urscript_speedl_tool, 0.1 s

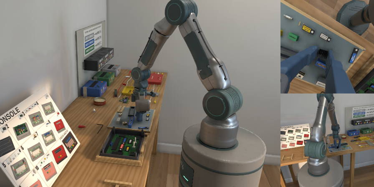R 19 642 1347, 0 100 0, 6 0 -100, 30. Base. Camera 660, 1 35 94, 100 -4 0

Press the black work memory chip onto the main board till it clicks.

speedl(in_tool([-0.009, -0.002, -0.043, 0.00, 0.00, 0.00]), a=5)
rq_move(171)
set_base([0.000, 0.000, 0.00])
